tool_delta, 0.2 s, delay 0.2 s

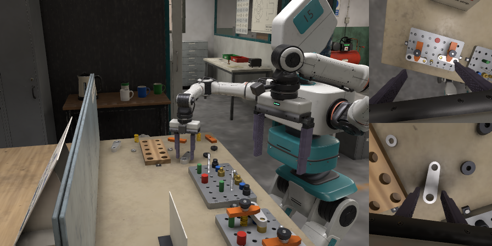R 1 598 1396, 0 100 0, 96 0 -29, 56. L 241 350 792, 0 100 0, -59 0 81, 128. Base. Camera 1476, 0 30 95, 100 0 0

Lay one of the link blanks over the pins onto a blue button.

R500500512500500500460 L500500500 B500500500
